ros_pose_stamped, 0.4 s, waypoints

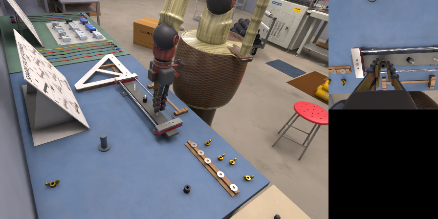R 422 279 93, 0 0 -100, 19 -98 0, 18. Base. Camera 702 879 605, -36 -69 -63, -92 38 11
pose: {position: {x: 0.4221, y: 0.2793, z: 0.0928}, orientation: {x: 0.995, y: 0.096, z: 0.000, w: 0.001}}
gripper: {position: 0.0175}
base: {forward: 0.0000, left: 0.0000, turn_left: 0.000}

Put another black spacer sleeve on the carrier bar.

pose: {position: {x: 0.4220, y: 0.2792, z: 0.0789}, orientation: {x: 0.995, y: 0.096, z: 0.001, w: 0.000}}
gripper: {position: 0.0096}
base: {forward: 0.0000, left: 0.0001, turn_left: 0.000}
